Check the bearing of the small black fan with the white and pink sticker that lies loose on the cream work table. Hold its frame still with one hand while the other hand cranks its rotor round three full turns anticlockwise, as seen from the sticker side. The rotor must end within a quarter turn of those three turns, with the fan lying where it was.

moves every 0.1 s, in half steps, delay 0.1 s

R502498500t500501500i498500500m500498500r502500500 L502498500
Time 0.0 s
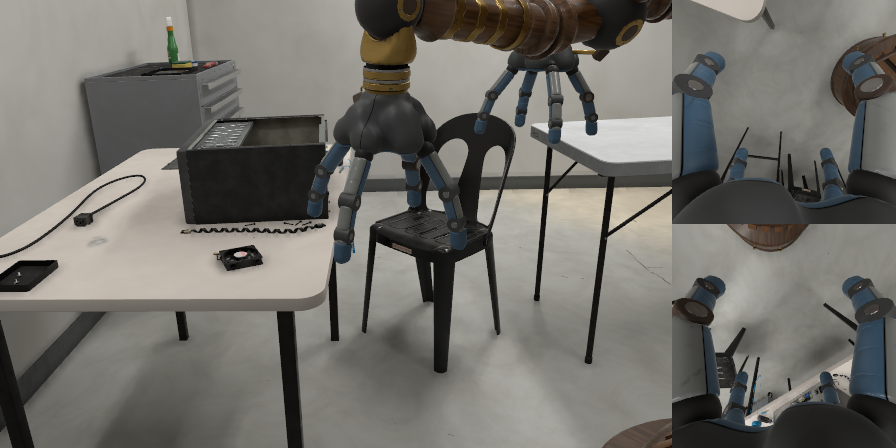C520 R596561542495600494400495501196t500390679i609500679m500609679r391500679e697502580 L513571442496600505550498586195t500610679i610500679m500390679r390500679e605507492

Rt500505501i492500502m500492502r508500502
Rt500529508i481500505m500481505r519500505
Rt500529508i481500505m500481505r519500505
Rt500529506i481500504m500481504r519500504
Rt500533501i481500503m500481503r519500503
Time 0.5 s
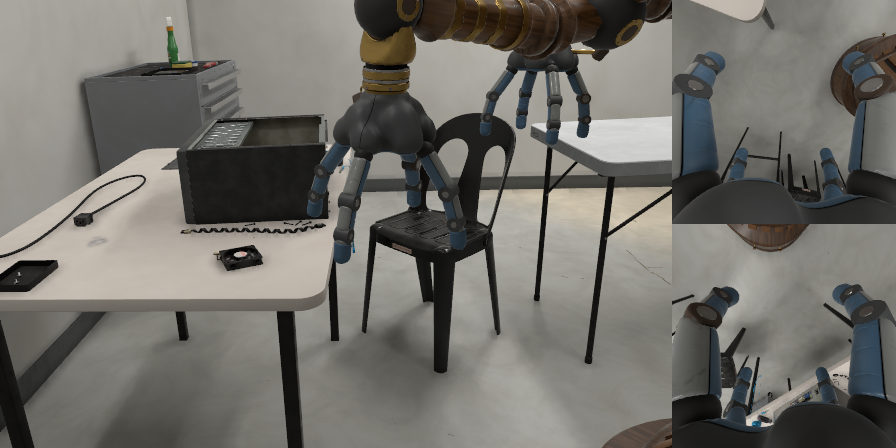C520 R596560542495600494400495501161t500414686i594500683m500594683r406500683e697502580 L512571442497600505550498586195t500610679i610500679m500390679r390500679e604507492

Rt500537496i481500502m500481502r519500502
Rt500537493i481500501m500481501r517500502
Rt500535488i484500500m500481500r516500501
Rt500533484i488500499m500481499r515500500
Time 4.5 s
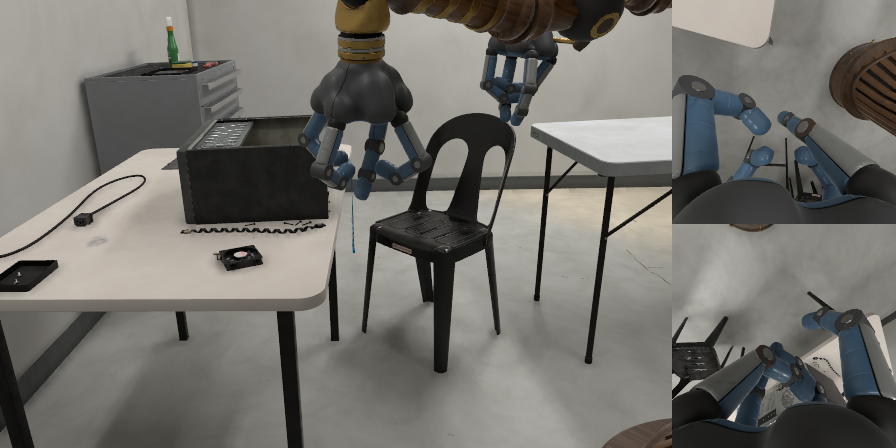C520 R579552540481598492402481497000t500534615i547500679m500493639r485500679e689500580 L505560450498599512558491581014t500500679i534500632m500466632r466500632e595503493

R413460488498494526500 L456442542512514499500e429434541
R413462488496494526500 L456442544512514499500e423408557
R411464488496494526500t500500505 L456442546512514499500e421392559
R411466488497494528500 L454446546512514499500e424388549
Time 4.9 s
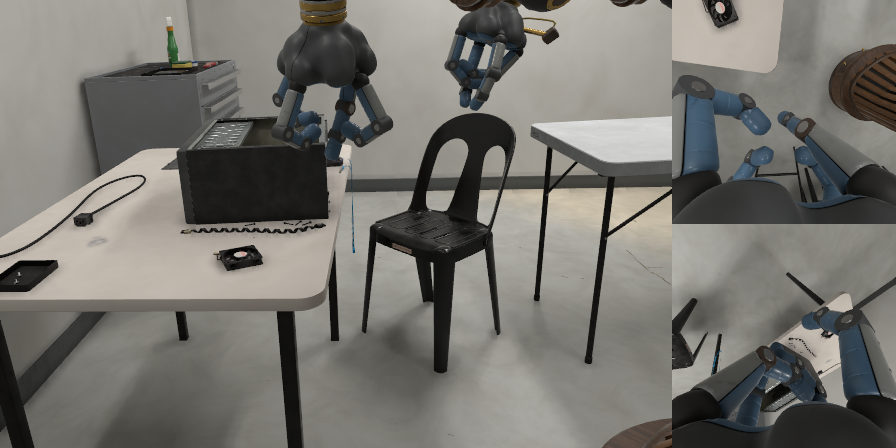C520 R558544536464593489407464494000t500534616i547500679m500493639r485500679e680495580 L494548460501598522566483573014t500500679i534500632m500466632r466500632e580489501

R411468488497494528500 L452448547510512499500e427384539
R409470488499494528500 L452448547510512499500e432390526
R408472486499494528500t500500506 L452450549510514499500e442418507
R408474486496494526500 L450456551510514499500e447428497
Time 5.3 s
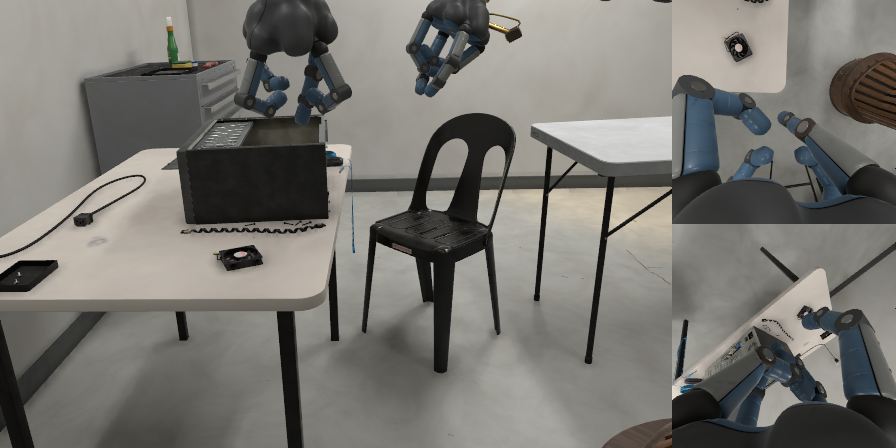C520 R537537534448584486416447490000t500535615i547500679m500493639r485500679e671491578 L483536470505595530573476564014t500500679i534500632m500466632r466500632e564464510

R407476488496496526500 L448460551510514497500e449430491
R407478488497496528500 L447460553512514499500e452446480
R406484486497494528500 L447464553512514499500e455462472
R407484488499494528500t500499505 L447466555512512499500e457468468
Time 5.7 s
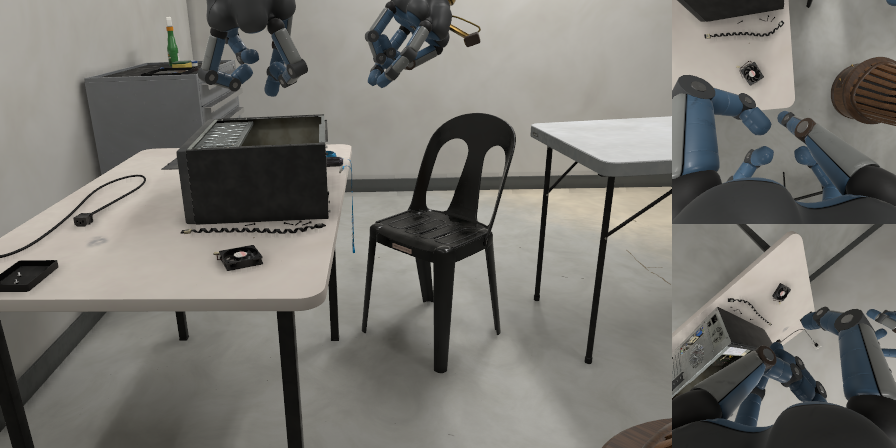C520 R514532530435573481427432489000t500535616i547500679m500493640r485500679e660487574 L471528482511592537579469553014t500500679i534500632m500466632r466500632e553450508

R407486488499494528500 L445472555512512501500e452472460
R409488488496494526500 L445476555512512501500
R413490488496496526500 L448482551512512501500
R419494489498496524500t500500506 L452486549512512501500
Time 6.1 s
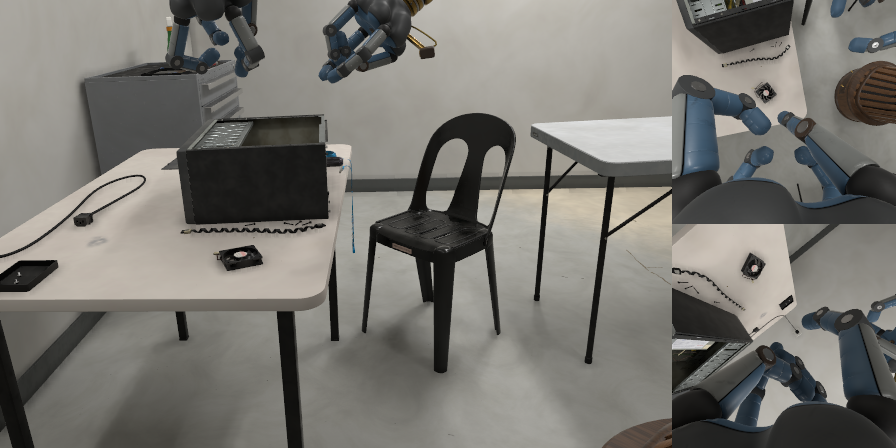C520 R492529527423560476442420487000t500534615i547500679m500493640r485500679e648482568 L458522495516589543583464542014t500500679i534500632m500466632r466500632e544443500

R433496492500496520500 L460492542510508501500
R445496495499498516500 L467494533508506501500
R462496497499500514500 L478496526508504501500
R478494500499502510500 L488496519506502501500
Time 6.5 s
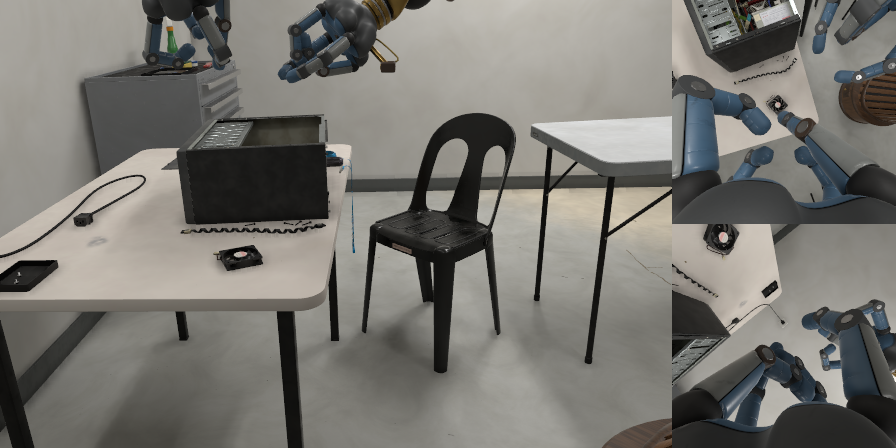C520 R475528524417548472454412486000t500535615i547500679m500493639r485500679e637474558 L447520504521586547586461533014t500500679i534500632m500466632r466500632e535440489

R494498501t500500505
R504496500500500502500 L504496504
L506498499
hold
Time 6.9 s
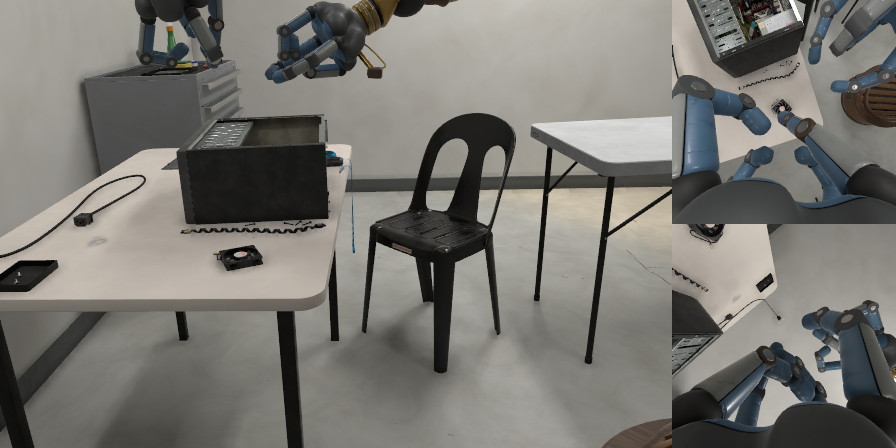C520 R471528524415544472458410487000t500535615i547500679m500493640r485500679e633472554 L445520507521584549587461531014t500500679i534500632m500466632r466500632e533440485

Rt500500506
R508496497
R510494497 L506496497
R512492495 L510494497
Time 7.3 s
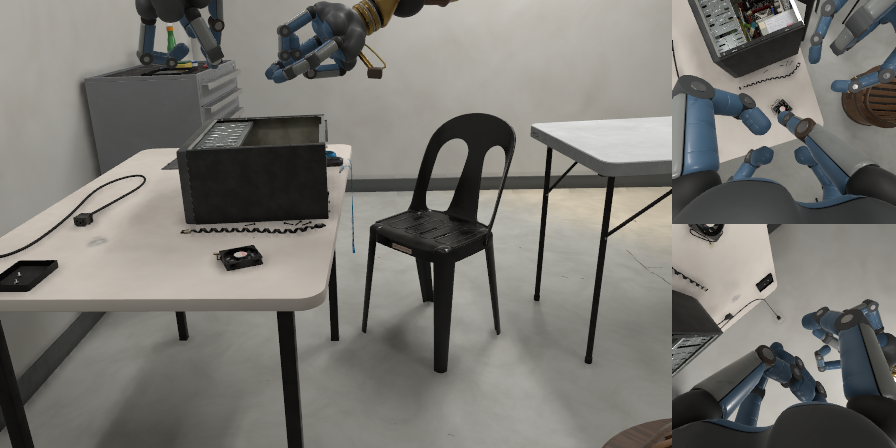C520 R471528525415544472458410486000t500535615i547500679m500493639r485500679e633472554 L445520507521584550587461531014t500500679i534500632m500466632r466500632e533440485

hold
Rt500499505
R510496497
hold
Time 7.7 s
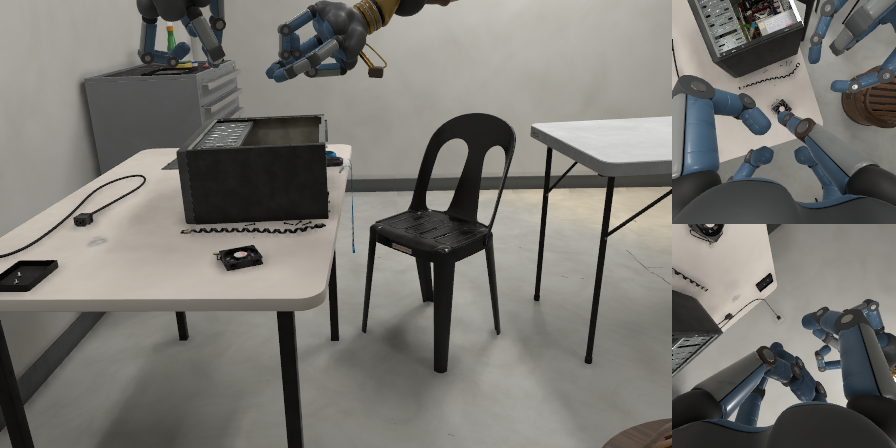C520 R471528524415544472458410487000t500535615i547500679m500493640r485500679e634473554 L446520506521584550587461531014t500500679i534500632m500466632r466500632e534440486

hold
R508494497t500500506
Rt500500507
Re492498501
R508494497
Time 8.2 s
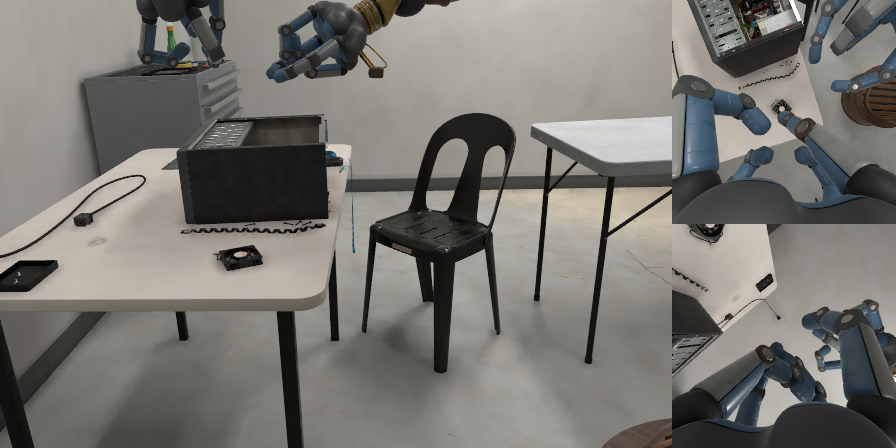C520 R471528524415544472458410487000t500535615i547500679m500492639r485500679e634473554 L446520506521584550587461531014t500500679i534500632m500466632r466500632e534440486

Re494506503
R508492497t500499505e496512502 L504494500e489504485
Re496516504 Le489508487
Re496514504 Le491512489
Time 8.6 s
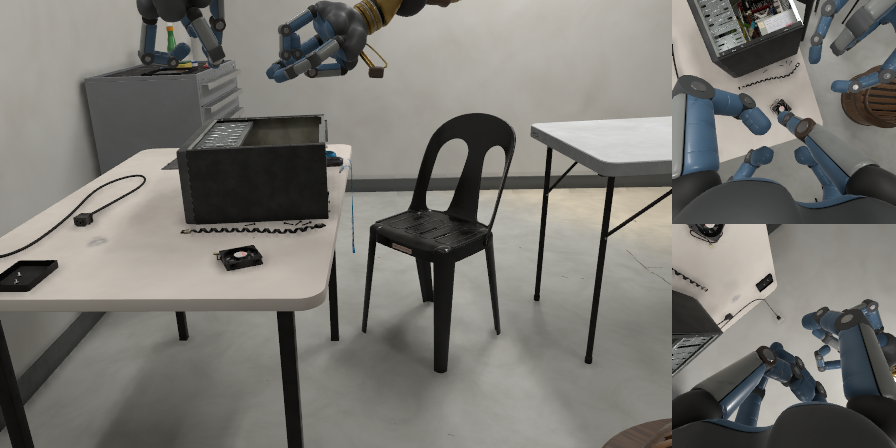C520 R471527524415544472458410486000t500534615i547500679m500493640r485500679e634475557 L446520506521584550587461531014t500500679i534500632m500466632r466500632e534441487

Re496516504
Rt500500506m500492488e494518505
Rt500500507e494520505 Le491518489
Re494522505 Le491520489
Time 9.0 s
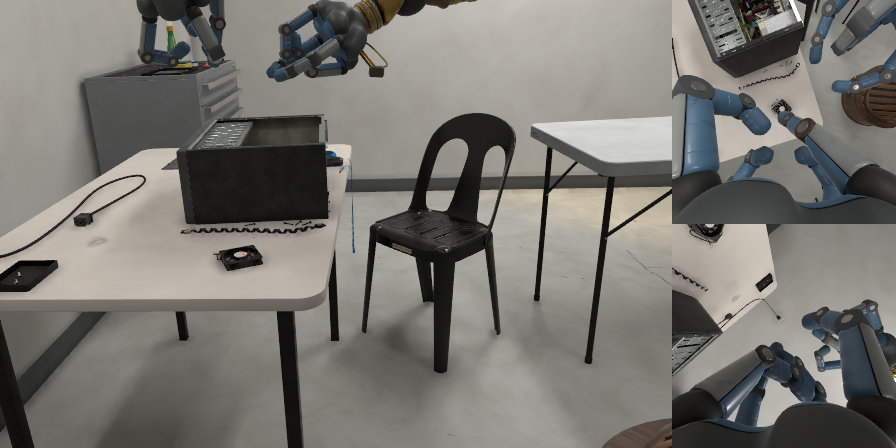C520 R472527524415544472458410486000t500535615i547500679m500492639r485500679e635481560 L446520506521584550587461531014t500500679i534500632m500466632r466500632e534445489

Re495522507
Re495524507 Le491518491
Rt500499505e494522505 Le491520489
Rm500492488e492520505 Le491522489
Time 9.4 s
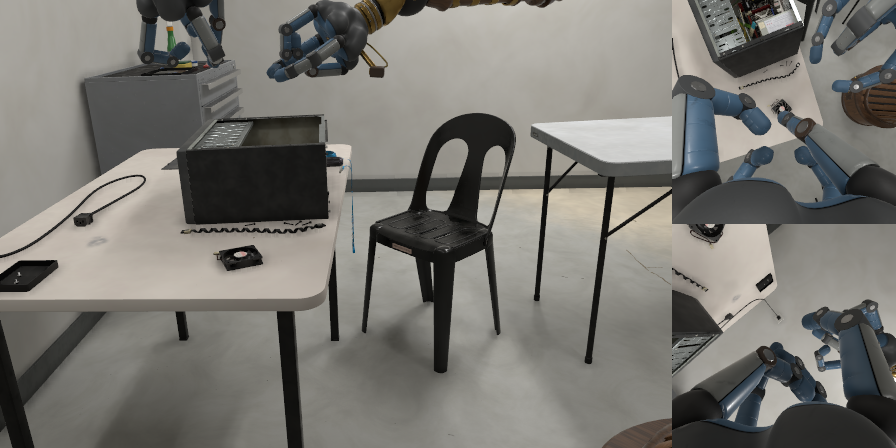C520 R472527524415544472458410486000t500535615i547500679m500493640r485500679e635486562 L446519506520584550587461531014t500500679i534500632m500466632r466500632e534448491

Re492520505 Le491520489
R506496499t500500506e492522505 Le491522489
Re492522503 Le489522489
Rt500500507e490520503 Le489520489
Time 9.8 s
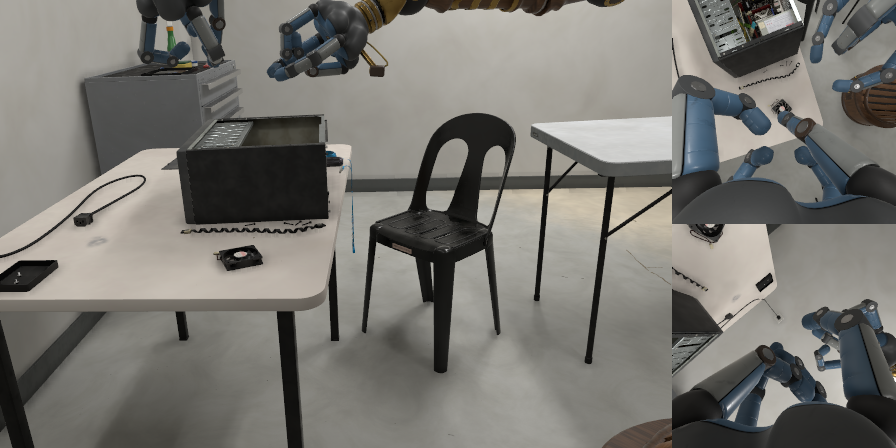C520 R472527524415544472458410487000t500535615i547500679m500492639r485500679e635492565 L446520506520584550587461531014t500500679i534500632m500466632r466500632e535452492

Re492518501 Le491520487
Re490516501 L504496500e491518487
Re490518503 Le491518487
Rt500499506e490520503 Le491522487
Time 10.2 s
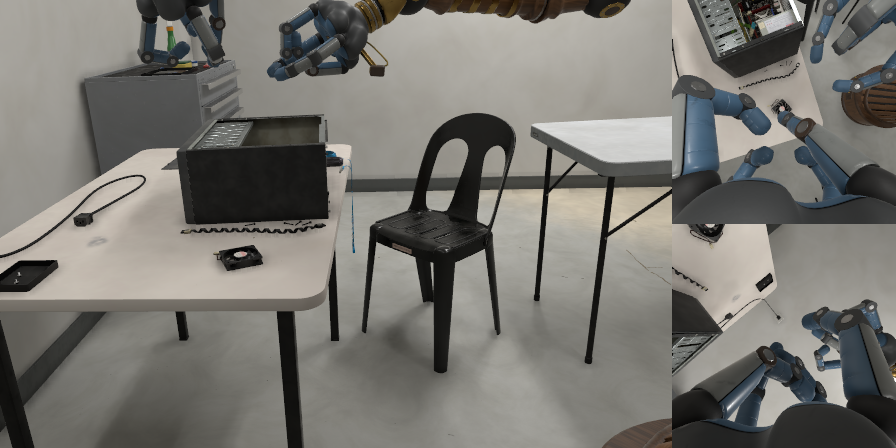C520 R472527524415544472458410486000t500535615i547500679m500493640r485500679e635497566 L446519506521584550587461531014t500500679i534500632m500466632r466500632e534456493

Rt500499505e490520503 Le491522487
Re490520503 Le491520487
Re490520501 Le489524487
R504498500t500500507e490518501 Le491520487
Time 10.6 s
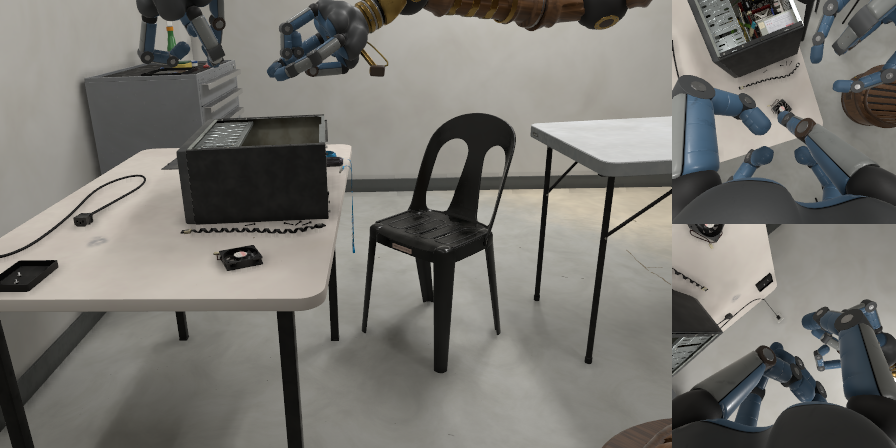C520 R472527524415544472458410487000t500534615i547500679m500493639r485500679e634503568 L446519506521584550587461531014t500500679i534500632m500466632r466500632e534460493

Re490518501 Le491520485
Re490518501 Le491520485
Re490518501 Le489520485
Re490518501 Le489522485
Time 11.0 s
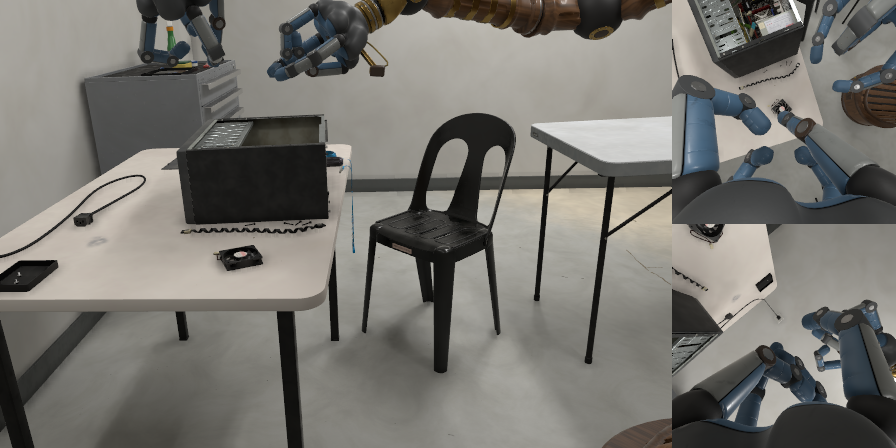C520 R472527524415544472458410486000t500535615i547500679m500493639r485500679e633509570 L446519506521584550587461531014t500500679i534500632m500466632r466500632e534465493

Rt500499506e490518499 Le490524483
Rt500499505e490518499 Le490522483
R504498498e490518499 L506500499e490522483
Rt500499506e490516499 Le492520483
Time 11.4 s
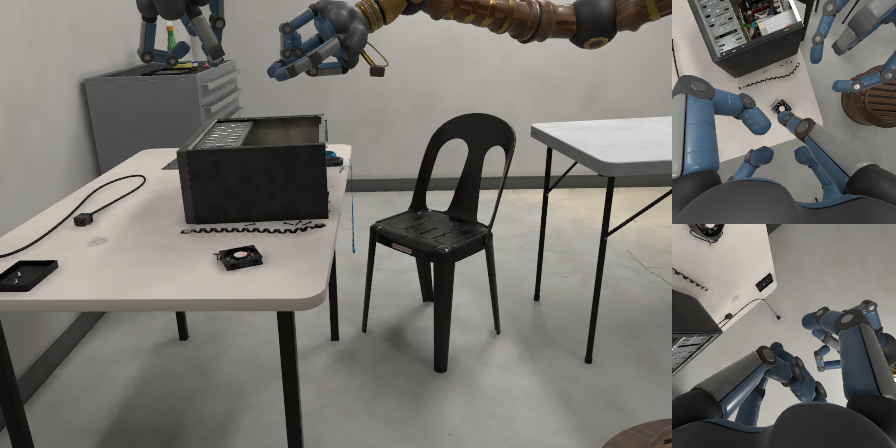C520 R472527524415544472458410486000t500535615i547500679m500493639r485500679e632513571 L446519506521584549587461531014t500500679i534500632m500466632r466500632e534468492

hold
R504498500t500500507e494508497
Re493510495
Re493510495 Le492508483
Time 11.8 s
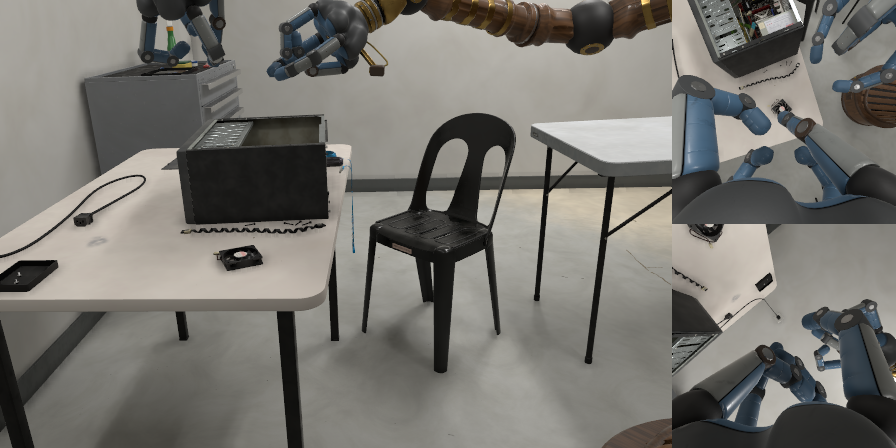C520 R472527524415544472458410487000t500535615i547500679m500492639r485500679e631516572 L446520506521584550587461531014t500500679i534500632m500466632r466500632e534470492

Re494504497 Le492500483
Rt500499506
R504500500t500499505 L504500500
hold
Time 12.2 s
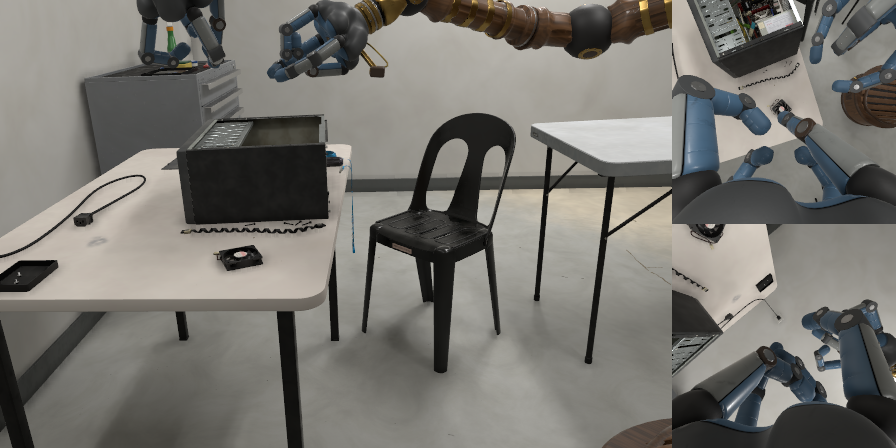C520 R472527524415544472458410486000t500535615i547500679m500493639r485500679e631518572 L446519506521584550587461531014t500500679i534500632m500466632r466500632e534471491

Rt500499506
hold
Rt500500507
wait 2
R504500500
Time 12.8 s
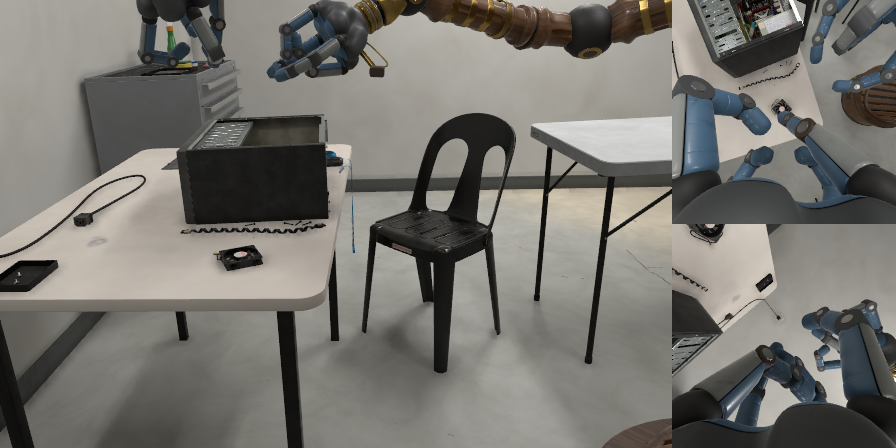C520 R472527524415544472458410486000t500535615i547500679m500492639r485500679e631518572 L446520506521584550587461531014t500500679i534500632m500466632r466500632e534471491

R504506500t500499506e495508494 L504504500e491514487
R504514500t500499505e495518494 L504514500e491524487
R504522500e495524494 L504524500e491532487
R504530498t500499506e495530494 L504530500e493536487
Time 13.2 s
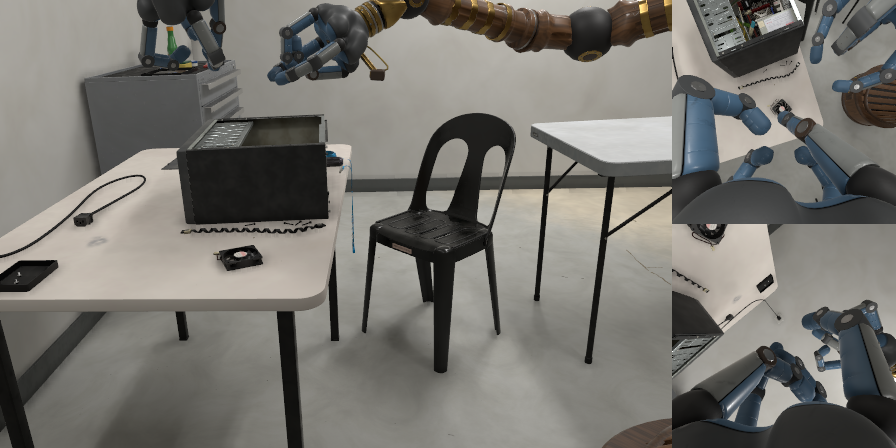C520 R472529524415544472458410486000t500535615i547500679m500493639r485500679e630520572 L446522506521584550587461531014t500500679i534500632m500466632r466500632e534473491

R504538498t500500507e495540494 L506538499e493544489
R504544500e497546492 L506544499e493552489
R504550500e497548492 L504550500e491556489
R504552500e497548492 L504552500e491554489
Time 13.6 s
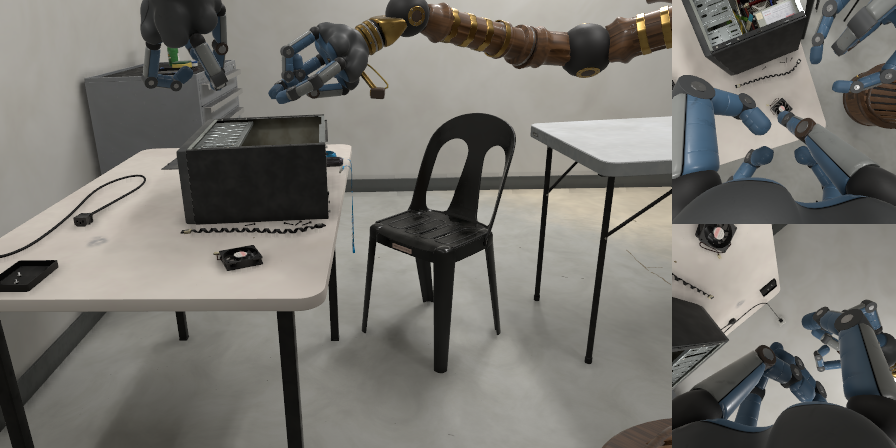C520 R472538524415544472458410486000t500535615i547500679m500492639r485500679e630529572 L446530506521584550587461531014t500500679i534500632m500466632r466500632e534482491

R504548500e497546494 L504548498e493550489
R504540500t500499506e495542494 L506542499e493548489
R504542500t500499505e495542494 L506542499e493550489
R504542500e495542494 L504542500e493550489
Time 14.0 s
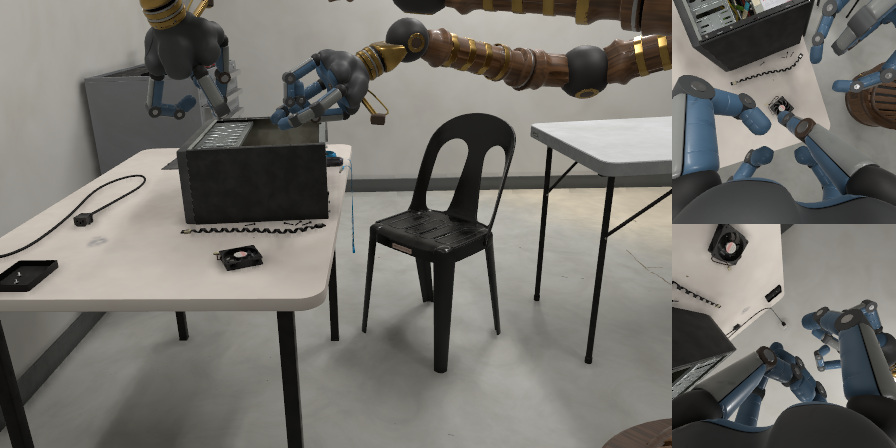C520 R472549524415544472458410486000t500535615i547500679m500493639r485500679e631539572 L446542506521584550587460531014t500500679i534500632m500466632r466500632e534492491

R504542500t500499506e495542494 L504542500e491548487
R504540500t500500507e495542494 L504540500e493548487
R504542500e495544494 L504540500e493548489
R504542500e495544494 L504542498e493550489
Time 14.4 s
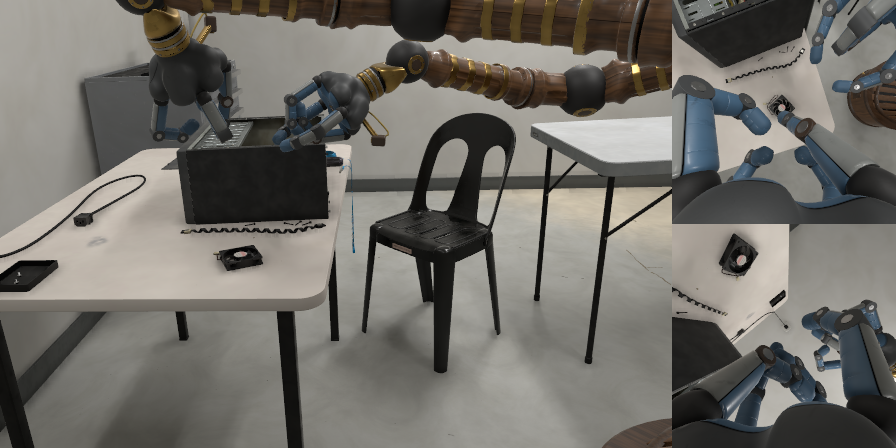C520 R472559524415544472458410486000t500535615i547500679m500492639r485500679e631549572 L446552506521584550587461531014t500500679i534500632m500466632r466500632e534502491

R504542500e495542494 L504542500e493550489
R504542500e495542494 L504542500e493548489
R504540500t500499506e495542494 L504540500e493548489
R504540500t500499505e495542494 L504540500e493548489
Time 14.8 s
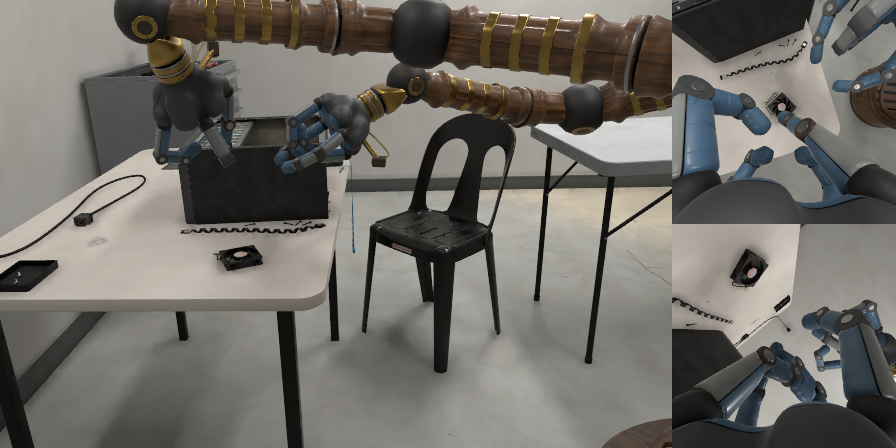C520 R472569524415544472458410486000t500535615i547500679m500493639r485500679e631559572 L446562506521584550587461531014t500500679i534500632m500466632r466500632e534512491

R502538498e495540494 L504540500e493548489
R502542498t500499506e495542494 L504540500e493548489
R504542500t500500507e497544494 L504542500e493548489
R504542502e497544494 L504542500e493548489
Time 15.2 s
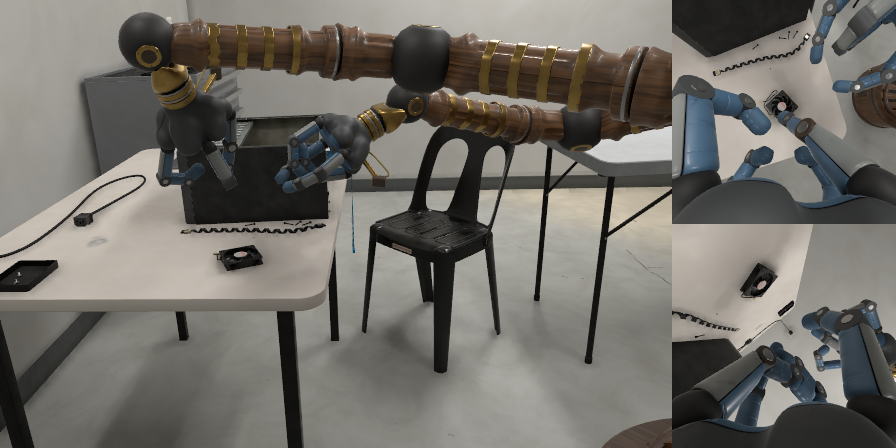C520 R472579524415544472458410486000t500535615i547500679m500492639r485500679e631569572 L446571506521584550587461531014t500500679i534500632m500466632r466500632e534522491

R504540500e497542494 L504540500e493548489
R504540498e495540494 L504538500e493546491
R502538500e495540494 L504538500e493544491
R502536500t500499506e496540496 L504536500e493544489
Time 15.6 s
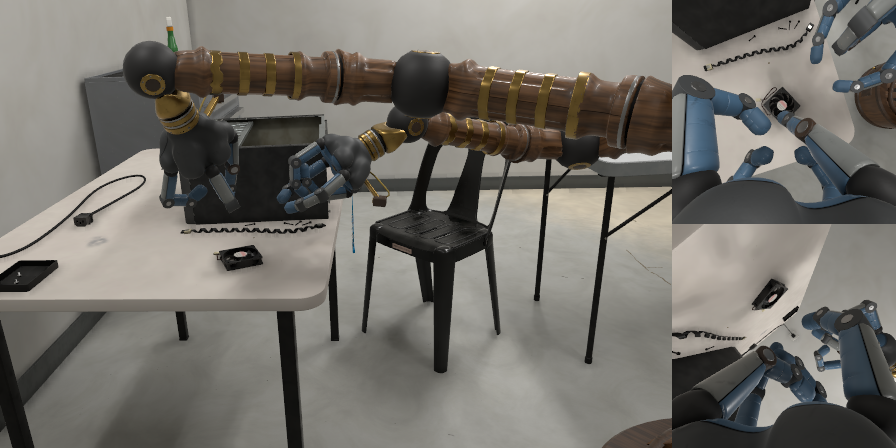C520 R472589524415544472458410486000t500535615i547500679m500493639r485500679e631578572 L446581506521584550587461531014t500500679i534500632m500466632r466500632e534532491

R504532500t500499505e496538496 L504532500e493544489
R504524500e496530496 L504524500e493536489
R504514500t500499506e496518496 L504514500e491524491
R504506500t500500507 L504504498
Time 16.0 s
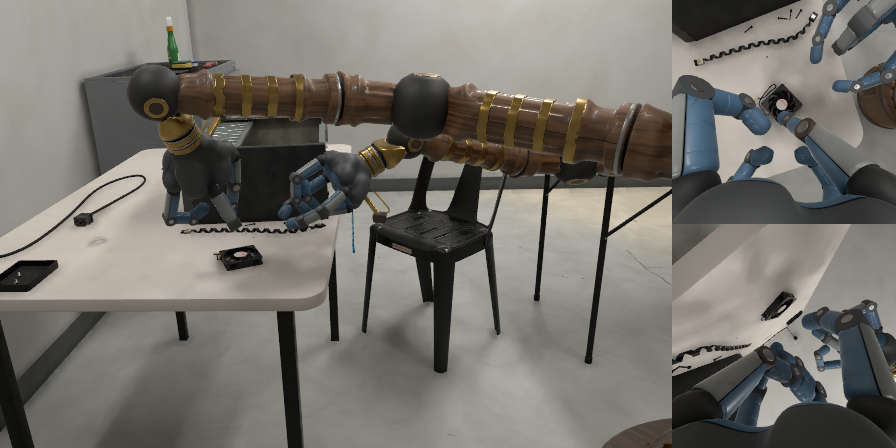C520 R472596524415544472458410486000t500535615i547500679m500493639r485500679e630587572 L446589506521584550587461531014t500500679i534500632m500466632r466500632e534540491

hold
hold
hold
R488502497500498500500 L500510504500502500500
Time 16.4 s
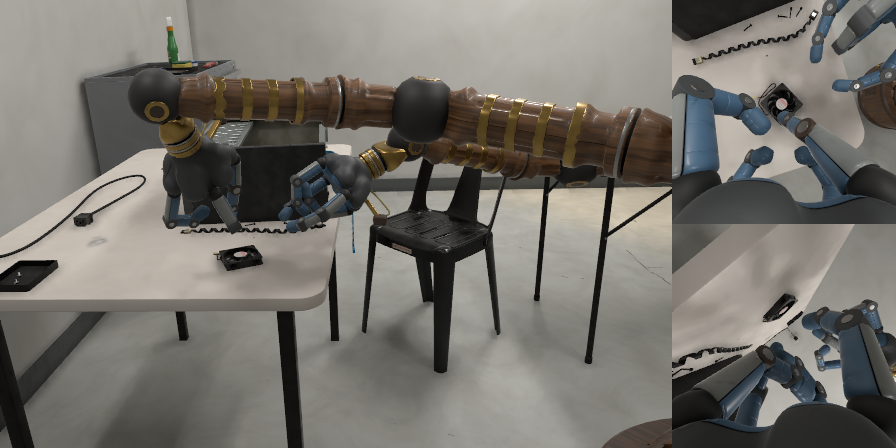C520 R472597524415544472458410486000t500535615i547500679m500492639r485500679e631588572 L446589506521584550587461531014t500500679i534500632m500466632r466500632e534541491

R469506495t500499506 L497520508500504500500e486508479
R457514494500496500500t500499505 L493530511498506500500e486504475
R453516492500494502500 L493532513498506500500e484512473
R453520494500494502500t500499506 L493534515498506500500e486522473
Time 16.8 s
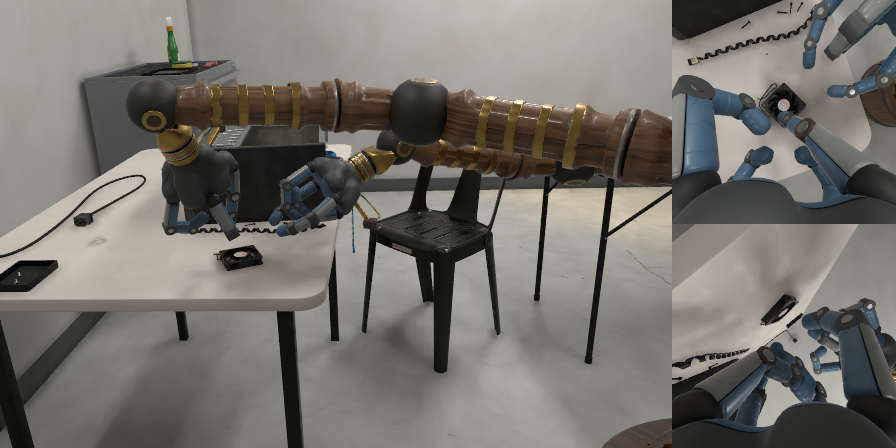C520 R466600523416544470458410486000t500535615i547500679m500493639r485500679e626585567 L445594508523585548587460528014t500500679i534500632m500466632r466500632e532541488

R457526494500496500500t500500507 L493534515
R470528497500498502500 L495530511498504502500
R484528497500498502500 L499522508
R496518500 L501510506500502502500
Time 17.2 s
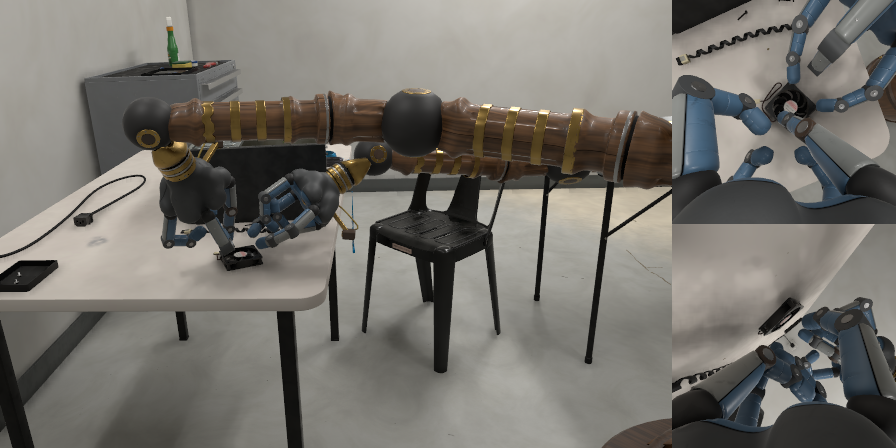C520 R456605522417544467459410484000t500535615i547500679m500492639r485500679e619580554 L442602511525585546588461526014t500500679i534500632m500466632r466500632e530545484

hold
Rt500499506
Rt500499505 L504496500500500500500
hold
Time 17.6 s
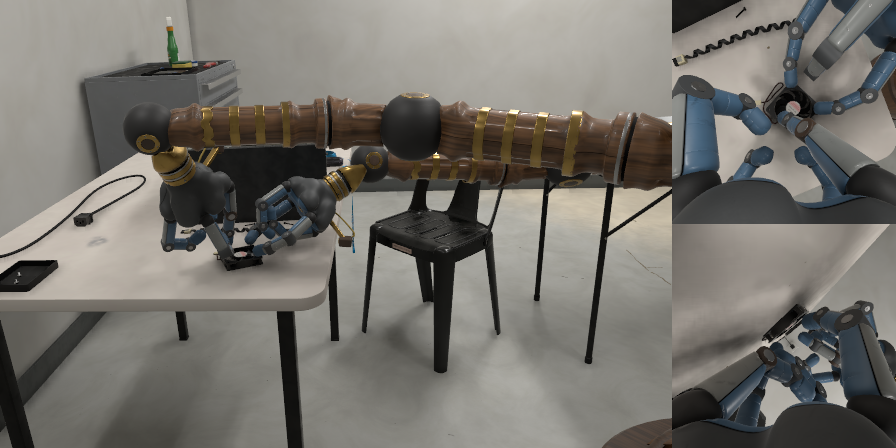C520 R455608522417544466460410484000t500535615i547500679m500493639r485500679e618581551 L442603512525585546589461525014t500500679i534500632m500466632r466500632e530546484

Rt500499506
Rt500500507
hold
R504496500
R502496502
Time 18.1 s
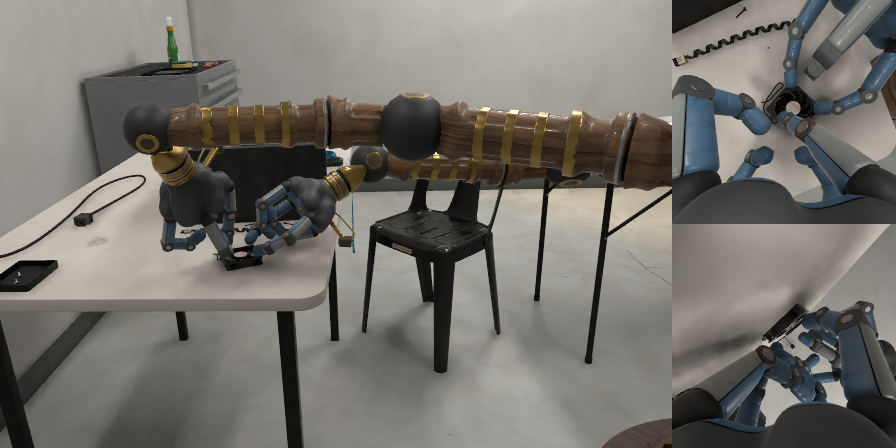C520 R455608522417544466460410484000t500535615i547500679m500492639r485500679e618581551 L442603512525585546589461525014t500500679i534500632m500466632r466500632e529546483

Rt500499507 L504498500
Rt500499506
Rt500499505
hold
R506500499t500499506
R506506499t500500507
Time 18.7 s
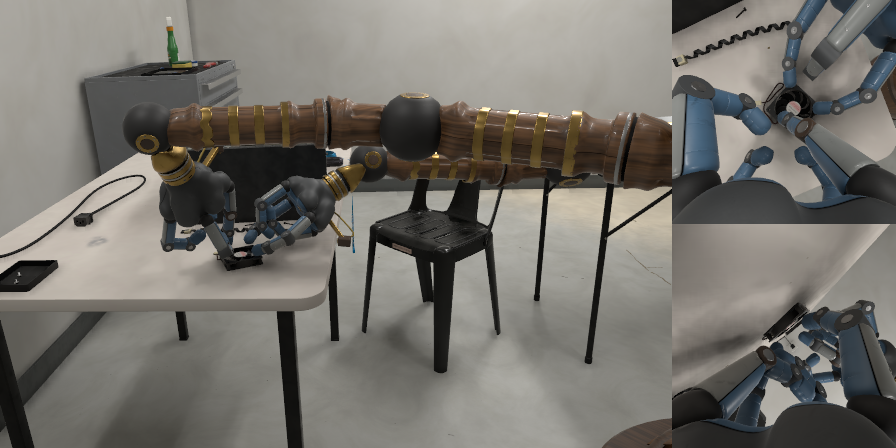C520 R454608522417544466460410484000t500535615i547500679m500492639r485500679e618580551 L442603512525585546589461525014t500500679i534500632m500466632r466500632e529546483

R506510499
R506510499
R504512500i500498500r500498500
R504512498i500496500r500495500
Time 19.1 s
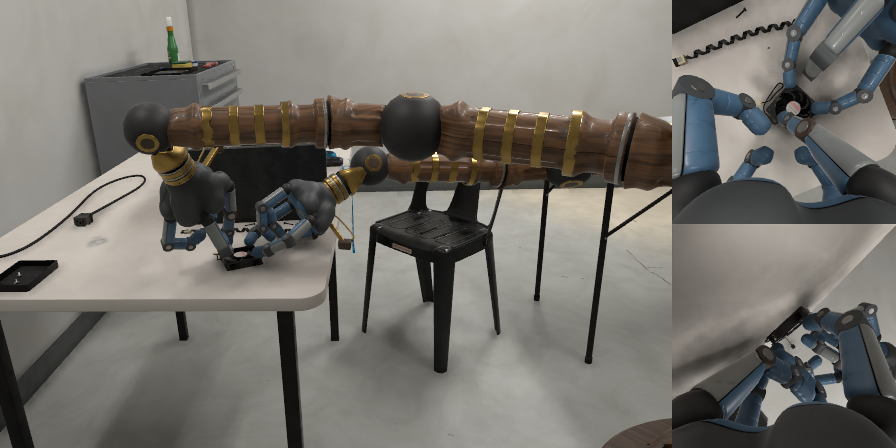C520 R454610522416543466460410484000t500535615i547502679m500492639r485502679e618581551 L442603512525585546589461525014t500500679i534500632m500466632r466500632e529546483

Rt500499506i500492500r499492501
R506510497t500499505i501489499r498488501
Ri501488499r497488501
Rt500499506i501488499r496488501
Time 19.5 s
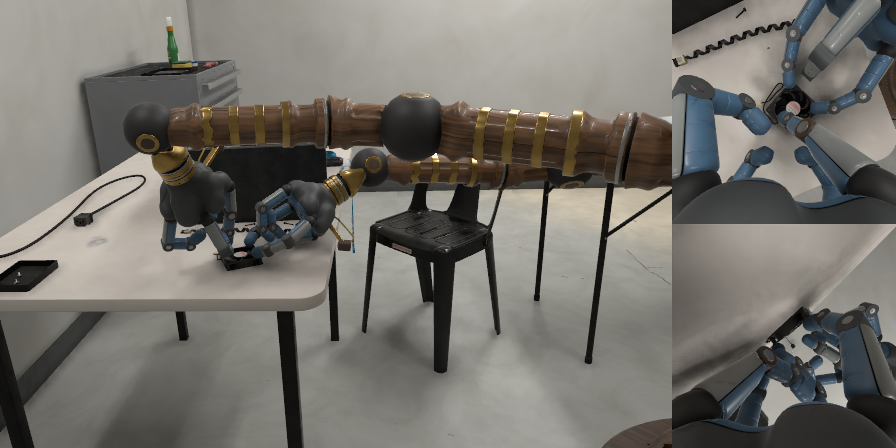C520 R454610522416543466460409485000t500535615i547503679m500493639r486503678e618582550 L442603512525585546589461525014t500500679i534500632m500466632r466500632e529546483

hold
R506516497
L502504500
L502516500
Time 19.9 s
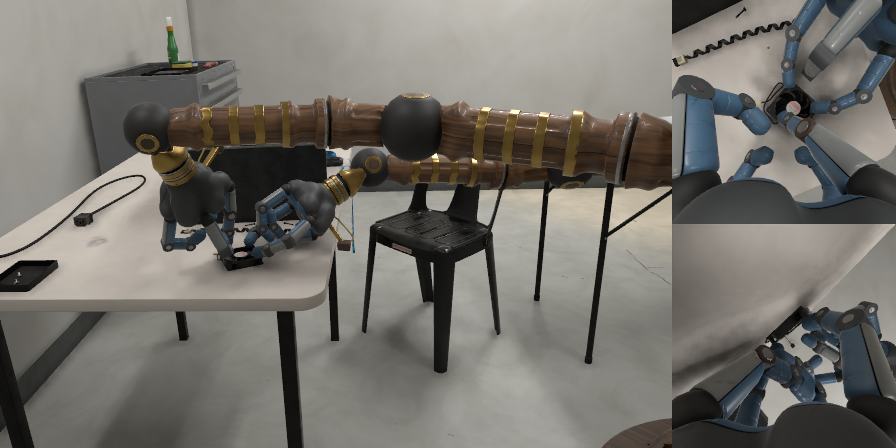C520 R454609522416542466461409485000t500535614i547501678m500492639r485502678e618582550 L442603512525585546589461525014t500500679i534500632m500466632r466500632e529546483

L504522500500498500500
L504520500
L504514500
L502510498
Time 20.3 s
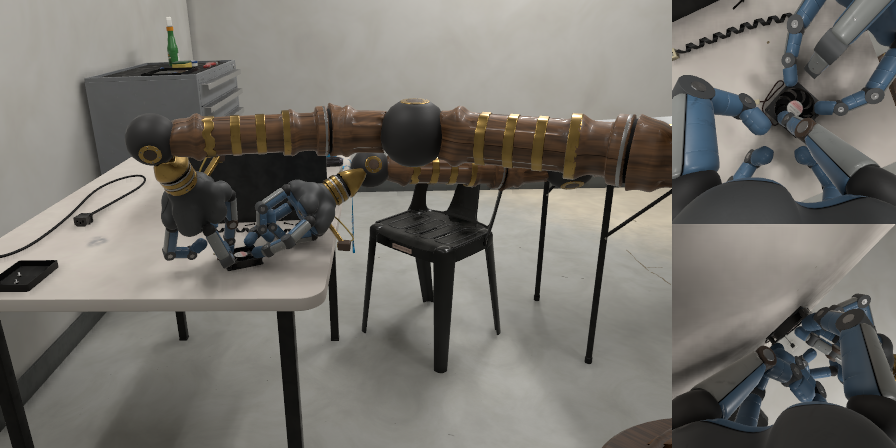C520 R454609522416542466461409485000t500534615i547501678m500492639r485502678e618582550 L442608512524585546589461525014t500500679i534500632m500466632r466500632e529549484

L502506500
hold
R506518499 L504502500
hold
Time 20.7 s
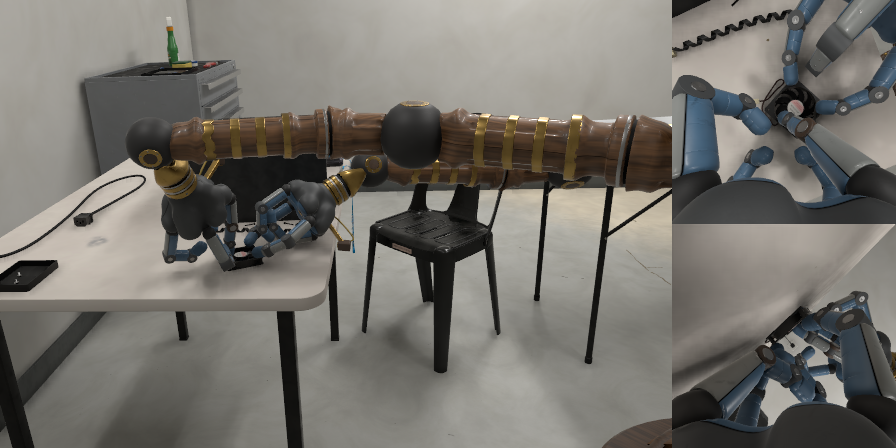C520 R454609522416542466461409485000t500535615i547501678m500492639r485502678e618582550 L442609512524585546589461525014t500500679i534500632m500466632r466500632e529550483

hold
hold
L509502491
L516502482
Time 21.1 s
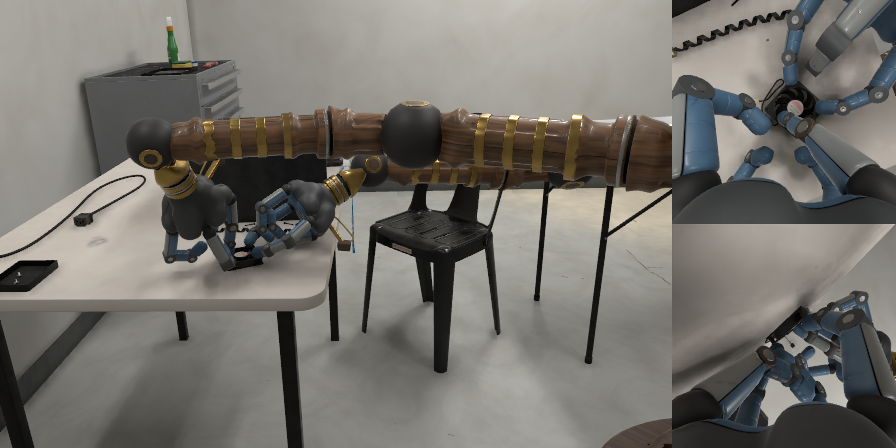C520 R454610522416542466461409485000t500534615i547501678m500492639r486502678e618582550 L442609511524585546589461525014t500500679i534500632m500466632r466500632e529550484

L525502484
L527500489e516498527
L528500495t500501500e518494526
L530500501e516496527
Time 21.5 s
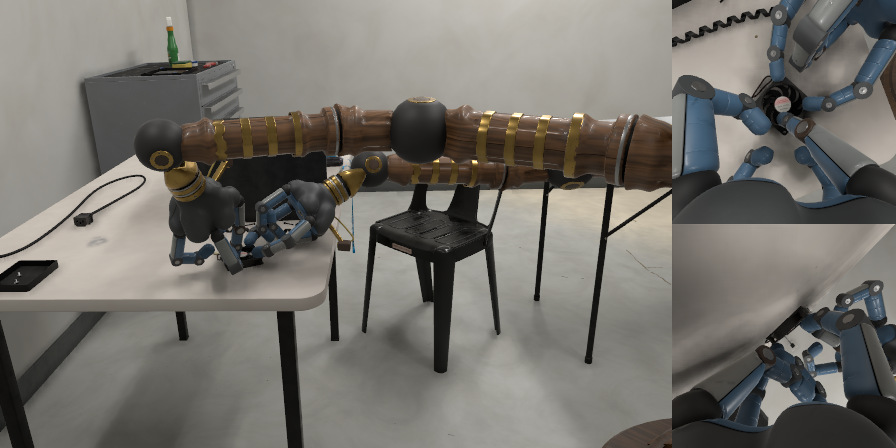C520 R454610522416542466461409485000t500535615i547501678m500492639r486502678e618582550 L446609508524585547589461526012t500498678i534500632m500466632r466500632e533549490

L529500509e516492525
L526500516t500502501e516488521
L520500522e511490515
Ri501499502r500498501 L514500525e511494511
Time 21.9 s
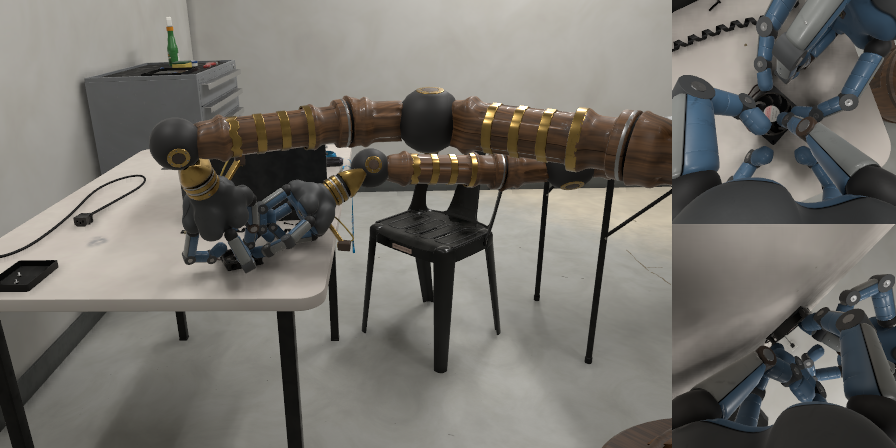C520 R454610522416542466461409485000t500534615i547501678m500492639r485502678e618582550 L452609510524585547589461526012t500498677i534500632m500466632r466500632e537546497

Rt500500505i501499503r499496502 L509500527t500503502e504492504
Ri500497503r500494502 L503500528t500503502e498496496
Rt500500506i501492502r498488502 L494498525t500503502e495498488
Rt500500507i501488501r496488503 L488498519e486504479
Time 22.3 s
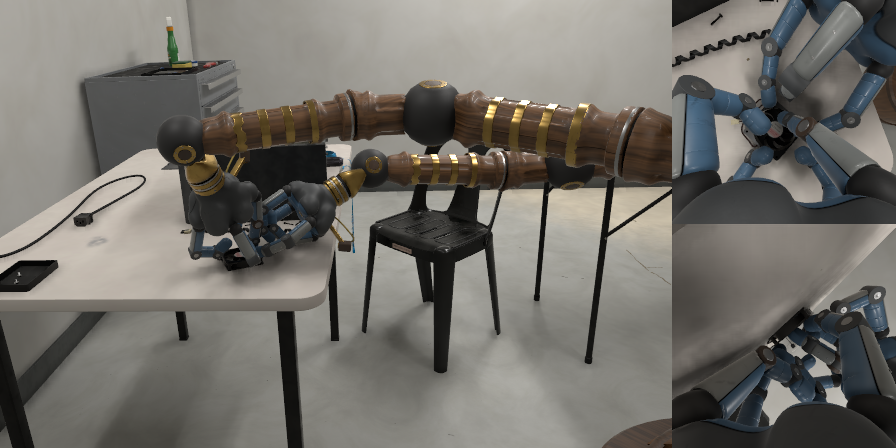C520 R454610523416542466460409485000t500535615i547504680m500492639r487505678e618582550 L452610516524585546589461525014t500500679i534500632m500466632r466500632e539544499

R506516495i501488499r493488502 L481498516
L477500510
L476500506
L476500498t500499500
